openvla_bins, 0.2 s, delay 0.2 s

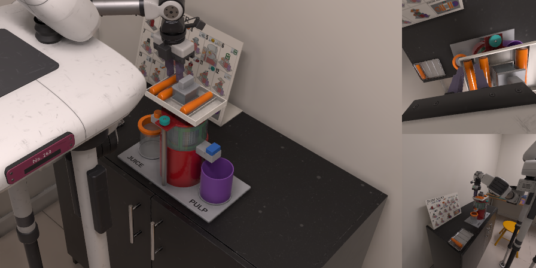R -72 -167 1639, 0 71 70, 74 47 -48, 25. Base. Camera 1267, 5 -75 -66

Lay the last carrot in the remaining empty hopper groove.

127 115 119 128 128 128 54 128 128 128
